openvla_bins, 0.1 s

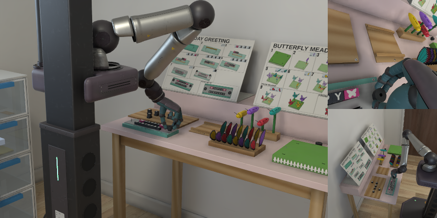R 27 71 1798, -2 96 29, 98 -4 21, 18, tips 15 28 124, 24 60 125, 6 62 125, -10 43 56, -22 42 51. Base. Camera 589, 2 -96 -27

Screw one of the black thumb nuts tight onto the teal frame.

127 128 128 127 169 139 8 128 128 128 128 128 128 128 128 128 128 128 128 128 128 128 128 128 128
